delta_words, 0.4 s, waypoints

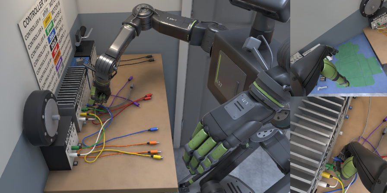R -244 729 842, -37 78 -50, 1 54 84, 1, tips 18 35 106, 19 57 108, 6 45 63, -10 42 56, -22 42 51. L 127 403 331, 0 100 0, 96 0 26, 96, tips 15 12 123, 21 -106 124, 4 -106 125, -13 -107 122, -28 -104 102. Base. Camera 1634, -1 63 78, 100 2 0

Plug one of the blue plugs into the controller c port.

R left 9 tipaway 0 close 1t503520487i504482488m500500501r500500500l500500500 L right 0 tipaway 0t500500500 B500500500
